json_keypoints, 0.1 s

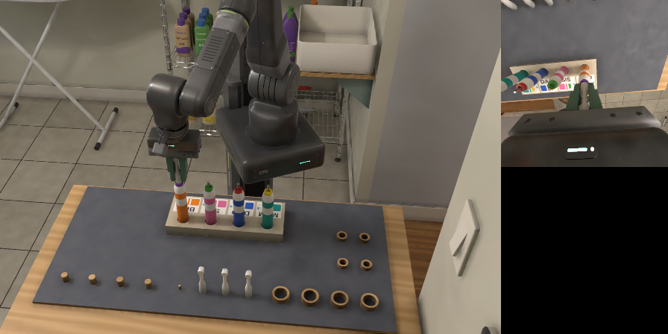R 322 -341 183, 0 0 -100, -43 -90 0, 14. Base. Camera 1273 -495 1026, -72 25 -65, 33 94 0
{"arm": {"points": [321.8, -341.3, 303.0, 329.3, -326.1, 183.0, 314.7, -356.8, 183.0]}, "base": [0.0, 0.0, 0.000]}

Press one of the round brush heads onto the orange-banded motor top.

{"arm": {"points": [321.8, -341.0, 300.8, 326.4, -331.9, 180.8, 317.7, -349.9, 180.8]}, "base": [0.1, -0.2, 0.000]}
